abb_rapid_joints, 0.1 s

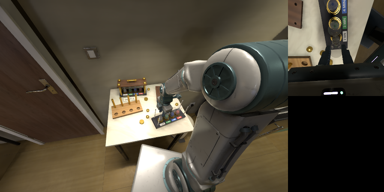R joints -27 9 -6 133 1 38 76, 377 123 123, 0 0 -100, -83 -56 1, 27. Torso joints 503. Base. Head 13 48. Camera 1 167 693, 65 15 -74, 22 -98 0
MoveAbsJ [-27.3,9.4,-6.4,133.4,1.5,37.6,75.5], vmax, fine, tool0;
g_MoveTo 26.8;
Set_torso [503.2];
Set_base [0.0,0.0,0.0];
Set_head [12.6,47.9];

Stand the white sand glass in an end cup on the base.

MoveAbsJ [-27.2,9.9,-6.3,133.8,1.6,36.7,75.5], vmax, fine, tool0;
g_MoveTo 24.9;
Set_base [0.2,0.0,0.0];
